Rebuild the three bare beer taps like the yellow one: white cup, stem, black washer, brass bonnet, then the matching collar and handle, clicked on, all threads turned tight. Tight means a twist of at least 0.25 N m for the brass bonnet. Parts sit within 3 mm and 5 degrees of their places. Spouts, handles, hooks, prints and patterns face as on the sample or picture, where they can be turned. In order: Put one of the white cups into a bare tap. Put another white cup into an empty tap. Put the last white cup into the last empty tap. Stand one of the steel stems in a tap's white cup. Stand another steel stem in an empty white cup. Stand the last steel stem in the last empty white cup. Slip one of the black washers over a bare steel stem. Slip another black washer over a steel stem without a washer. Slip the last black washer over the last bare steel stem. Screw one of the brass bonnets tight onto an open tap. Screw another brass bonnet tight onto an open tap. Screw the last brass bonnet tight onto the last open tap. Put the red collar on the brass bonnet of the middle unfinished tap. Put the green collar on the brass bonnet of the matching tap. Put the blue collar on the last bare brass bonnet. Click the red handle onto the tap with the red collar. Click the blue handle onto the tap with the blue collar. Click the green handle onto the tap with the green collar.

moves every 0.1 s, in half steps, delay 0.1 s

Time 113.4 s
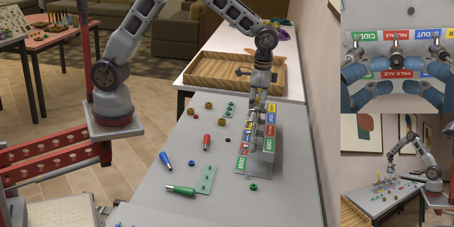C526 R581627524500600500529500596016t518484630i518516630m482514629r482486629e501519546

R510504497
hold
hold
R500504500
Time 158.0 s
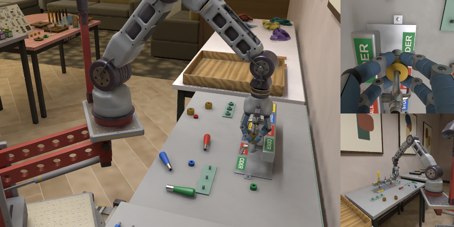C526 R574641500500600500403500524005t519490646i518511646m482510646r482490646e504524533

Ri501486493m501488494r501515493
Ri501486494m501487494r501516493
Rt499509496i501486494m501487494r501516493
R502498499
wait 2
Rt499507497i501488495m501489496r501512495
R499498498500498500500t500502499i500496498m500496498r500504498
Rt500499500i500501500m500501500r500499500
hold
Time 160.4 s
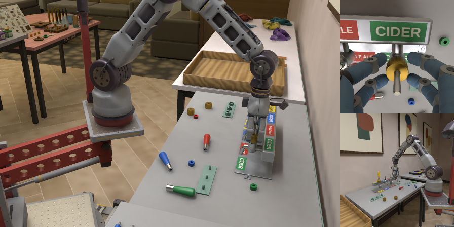C526 R574640499500600500498500400028t519478646i518522646m482522646r482478647e503524533

R500500500500390500500
R500500500500392500500
R500500500498392501500
R500500500498390501500
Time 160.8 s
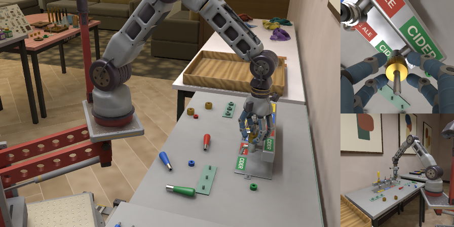C526 R574640499500600500572500430027t519478646i518522646m482522646r482478647e503524533

R500500500500390500500
R500500500500390500500
R500500500498390501500
R500500500498390501500
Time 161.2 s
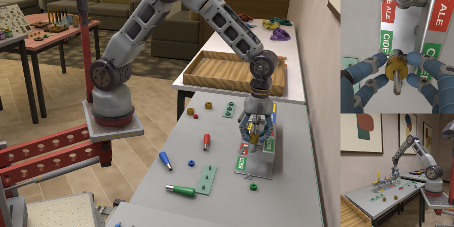C526 R574640499500600500600500506027t519478646i518522646m482522646r482478647e503524533

R500500500501390502500
R500500500501398502500
R500500500500436500500
hold
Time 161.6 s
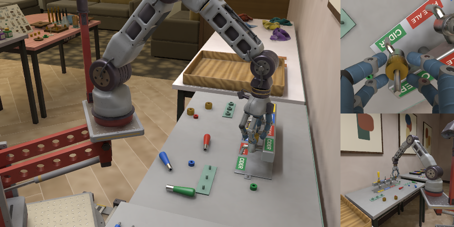C526 R574640499500600500575500566027t519478646i518522646m482522646r482478647e504524533

hold
hold
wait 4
R500502500t500503500i500497500m500497500r500503500
R500502500500502500500t500504500i500495500m500495500r500505500
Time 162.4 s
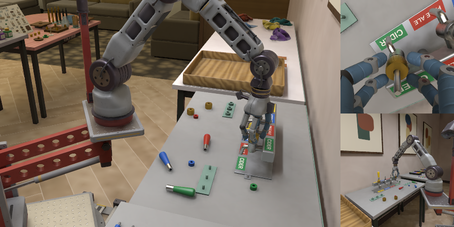C526 R574640499500600500573500569027t519478646i518522646m482522646r482478647e504524533

Rt500504500r500505500
Rt500504500i500495500m500495500r500505500
Rt500504500i500495500m500495500r500505500
Rt500504500i500495500r500505500
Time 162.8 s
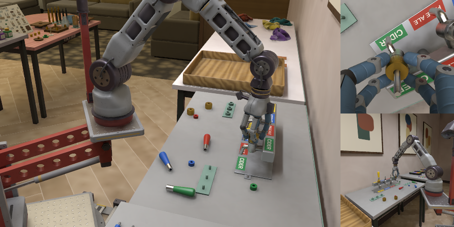C526 R574641499500600500573500568016t519484646i518516647m482516646r482484647e504524533

Rt500499500i500498500m500495500r500505500
R500500500500508500500i500501500m500495500r500505500
R500500500500542500500t500508497i500488495m500490496r500511495
R500500500500578500500t500515494i500479490m500482491r500519490
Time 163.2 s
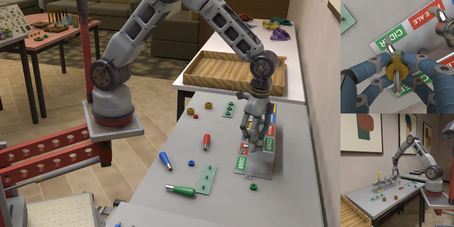C526 R574641499500600500582500558014t519484646i518515647m482511647r482488647e504524533

R498500501500596500500t500517493i500476488m500479488r500522488
R498498501500600500500i500477489r500520490
R498498501500602500500t499516492i500475487m500479488r500520489
R501498502500604500500t499518491i500471484m500479488r500521488
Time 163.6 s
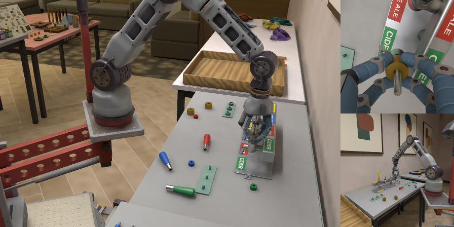C526 R574641499500600500600500497009t519487645i518513646m482507644r482493644e504524533

R501498502500602500500t499519490i500470483m500478488r500522487
R501496502499602498500i500471485
R501496502499602498500m500480489
R502496501501602498500
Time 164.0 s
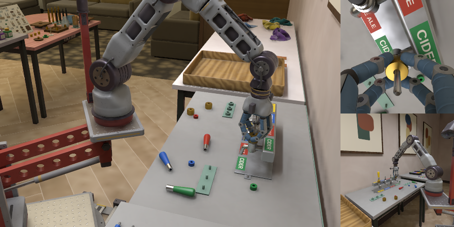C526 R574641499500600500569500428009t519488645i518513646m482506644r482493644e504524533

R502496501502602499500
R502496501500604500500
R504496501500604500500
R504496501499600498500
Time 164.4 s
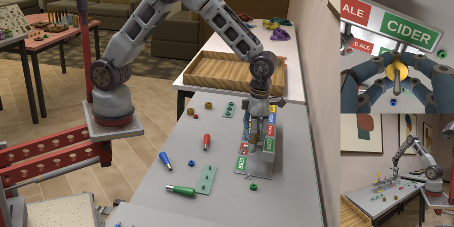C526 R573641499499600500489500401009t519488645i518512646m482506644r482494644e504524533

R504496501499590498500i500471483r500520488
R504496499499580498500
R504496499500574500500t499520490r500518490
R506496498502568499500t499519491i500472484m500479487r500520487
